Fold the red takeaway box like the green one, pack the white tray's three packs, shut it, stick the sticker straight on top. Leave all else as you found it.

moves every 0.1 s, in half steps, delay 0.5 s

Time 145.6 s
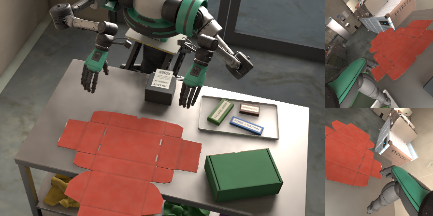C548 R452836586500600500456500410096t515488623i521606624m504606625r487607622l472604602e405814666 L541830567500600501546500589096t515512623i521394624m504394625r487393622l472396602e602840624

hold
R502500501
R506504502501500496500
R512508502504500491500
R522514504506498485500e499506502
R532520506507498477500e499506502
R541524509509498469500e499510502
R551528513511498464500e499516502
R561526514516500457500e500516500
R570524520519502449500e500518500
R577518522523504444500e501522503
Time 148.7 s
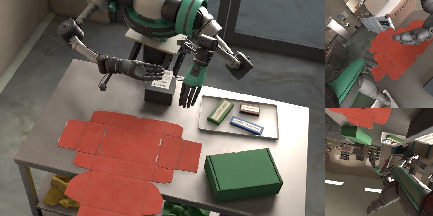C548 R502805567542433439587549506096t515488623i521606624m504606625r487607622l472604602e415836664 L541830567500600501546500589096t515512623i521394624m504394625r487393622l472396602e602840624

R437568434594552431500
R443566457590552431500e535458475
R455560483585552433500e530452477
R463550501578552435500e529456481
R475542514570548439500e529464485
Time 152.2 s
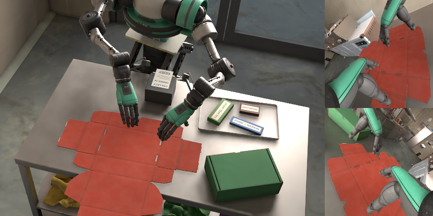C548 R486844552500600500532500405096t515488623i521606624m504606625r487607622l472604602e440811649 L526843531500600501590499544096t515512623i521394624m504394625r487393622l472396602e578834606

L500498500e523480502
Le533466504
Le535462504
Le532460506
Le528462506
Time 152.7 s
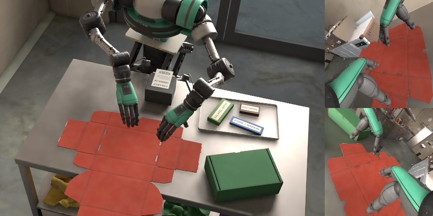C548 R486844552500600500532500405096t515488623i521606624m504606625r487607622l472604602e440811649 L526843531500600500590500544096t515512623i521394624m504394625r487393622l472396602e579834606

Le524462505
Le518464503
Le518464504
Le515464506
L499498502e513466505
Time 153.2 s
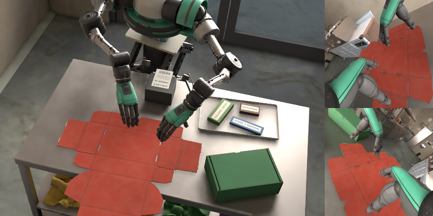C548 R486844552500600500532500405096t515488623i521606624m504606625r487607622l472604602e440811649 L526843531500600500590499544096t515512623i521394624m504394625r487393622l472396602e587824607

Le509470504
L500500500
hold
hold
hold
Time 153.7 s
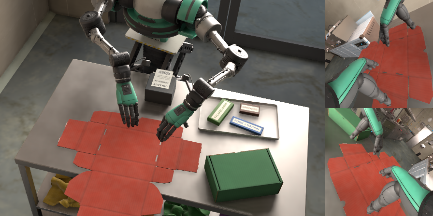C548 R486844552500600500532500405096t515488623i521606624m504606625r487607622l472604602e440811649 L526843531500600500590500544096t515512623i521394624m504394625r487393622l472396602e591815608

hold
B501494504
B505481514
B508466524
B510460528
B508466523
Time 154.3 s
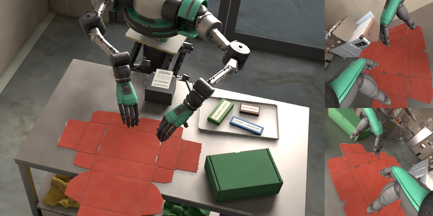C548 R486844552500600500532500405096t515488623i521606624m504606625r487607622l472604602e440811649 L526843531500600500590500544096t515512623i521394624m504394625r487393622l472396602e591813608

B505481513
hold
B500501501
B500500502
B501497502
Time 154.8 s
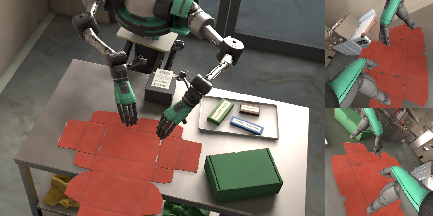C548 R481844554500600500538500408096t515488623i521606624m504606625r487607622l472604602e430811647 L523843536501600500586500550096t515512623i521394624m504394625r487393622l472396602e584813617

B501495502
B501494503
B501494504
B502493505
B502493506
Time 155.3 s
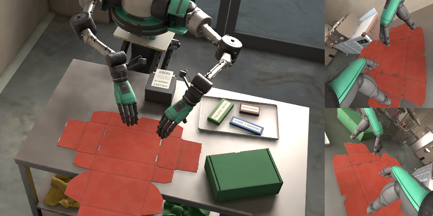C548 R483844554500600500540500408096t515488623i521606624m504606625r487607622l472604602e429811647 L525843536500600500586500551096t515512623i521394624m504394625r487393622l472396602e583813619

R497500501 B502492506
B502491506
B502490506
B502490507
B502490507
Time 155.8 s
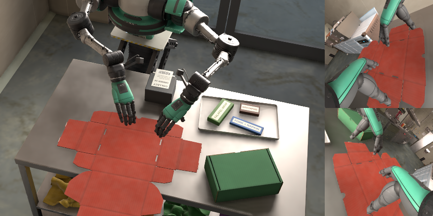C548 R482844554500600500541500409096t515488623i521606624m504606625r487607622l472604602e427811646 L524843537500600500585500553096t515512623i521394624m504394625r487393622l472396602e581813621

B503490508
B503489508
B503489508
B502489508
B502489508
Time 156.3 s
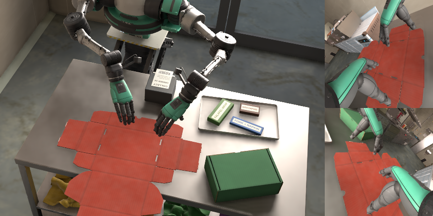C548 R480844555500600500543500410096t515488623i521606624m504606625r487607622l472604602e423811646 L523843539500600500584500554096t515512623i521394624m504394625r487393622l472396602e578813623

B502488508
B503489508
B503489508
B503490507
B502490507
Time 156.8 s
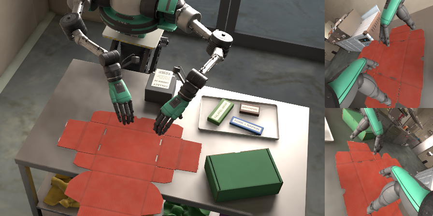C548 R479844555500600500545500411096t515488623i521606624m504606625r487607622l472604602e420811644 L522843540500600500582500557096t515512623i521394624m504394625r487393622l472396602e575813627

B502491507
B502491507
B502491506
B502492505
B501493505
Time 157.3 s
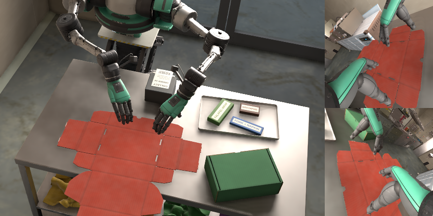C548 R478844556500600500548500412096t515488623i521606624m504606625r487607622l472604602e416811643 L521843542500600500581500559096t515512623i521394624m504394625r487393622l472396602e572813630

B501494504
B501495504
B501496503
B501497503
B501497501
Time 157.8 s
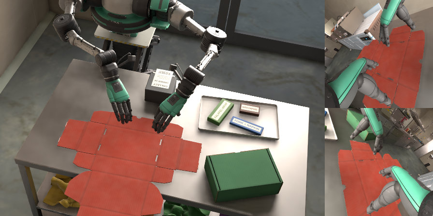C548 R477844556500600500550500413096t515488623i521606624m504606625r487607622l472604602e413811642 L520843543500600500580500561096t515512623i521394624m504394625r487393622l472396602e569813632

hold
hold
hold
hold
hold
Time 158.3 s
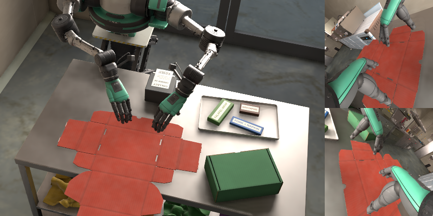C548 R476844556500600500551500414096t515488623i521606624m504606625r487607622l472604602e412811642 L520843544500600500579500562096t515512623i521394624m504394625r487393622l472396602e568813633

hold
hold
hold
hold
hold
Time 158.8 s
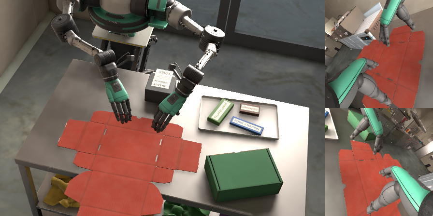C548 R476844556500600500551500414096t515488623i521606624m504606625r487607622l472604602e412811642 L520843544500600500579500561096t515512623i521394624m504394625r487393622l472396602e568813633

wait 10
Li499500500m500510500r500504501
Li497500500m500534493r500524499l501512505
Li495500500m501555471r501558481l505543504
Li495500500m502550457r502560455l507563481
Lm502528461r502540450l506551455
Ll502523457
Lm500502492r501501488l501502474
Lm500501494r501500497l501500495
Lr501500498l501500498
Ri499500500m500491500r500498500 Lr500500498l500500498
